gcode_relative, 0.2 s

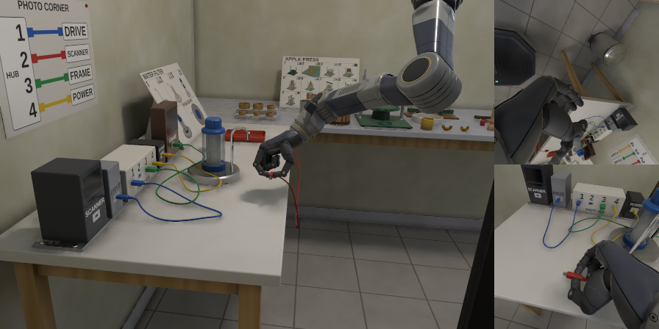R 461 -187 64, 20 49 -85, 93 -37 1, 0, tips 18 35 106, 19 54 109, 7 45 63, -10 43 56, -22 42 51. L 311 396 241, 79 -61 -5, 2 -6 100, 23, tips 15 -28 124, 24 -66 126, 6 -66 125, -10 -40 66, -22 -39 60. Base. Camera 649 728 433, -13 -93 -33, -99 13 2

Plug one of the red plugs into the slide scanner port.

T1 G91 G1 X-0.6 Y-1.0 Z-0.1 A0.0 B0.0 C0.0 S0.3
T2 G91 G1 X-0.7 Y-1.0 Z0.6 A0.0 B0.0 C0.0 S23.7
M100 (base) 4.2 -3.1 1.0
